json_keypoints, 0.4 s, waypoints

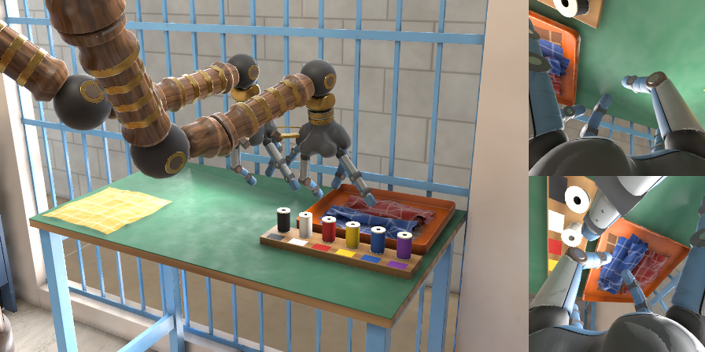R 761 -320 99, 20 0 -98, 91 -38 18, 34, tips 0 -27 179, 146 0 157, 0 26 179, -146 0 157. L 760 -131 101, 19 -3 -98, -90 38 -19, 34, tips 0 26 179, 146 0 158, 0 -27 179, -146 0 157. Base. Camera -510 -907 618, 81 49 -33, 51 -86 -2
{"right": {"points": [737.0, -320.8, 216.6, 736.8, -310.4, 94.0, 785.5, -330.6, 104.0], "thumb": [0.0, -26.9, 178.9], "index": [146.0, 0.0, 157.2], "middle": [-0.4, 26.3, 179.3], "ring": [-146.2, 0.0, 157.3]}, "left": {"points": [736.4, -127.4, 218.2, 735.4, -121.3, 95.4, 783.8, -141.7, 105.7], "thumb": [0.0, 26.2, 179.2], "index": [145.7, -0.1, 157.9], "middle": [-0.1, -26.9, 178.8], "ring": [-146.2, 0.1, 157.1]}, "base": [0.0, 0.0, 0.000]}

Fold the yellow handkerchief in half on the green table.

{"right": {"points": [737.1, -321.0, 216.6, 736.7, -310.5, 94.1, 785.6, -330.7, 104.0], "thumb": [0.0, -26.3, 178.8], "index": [145.6, 0.0, 157.3], "middle": [-0.4, 26.4, 179.3], "ring": [-146.3, 0.0, 157.2]}, "left": {"points": [736.4, -127.4, 218.3, 735.4, -121.2, 95.5, 783.9, -141.7, 105.8], "thumb": [0.0, 26.3, 179.2], "index": [146.1, -0.2, 157.7], "middle": [-0.1, -27.0, 178.8], "ring": [-146.2, 0.1, 157.0]}, "base": [-69.1, 89.0, 0.001]}
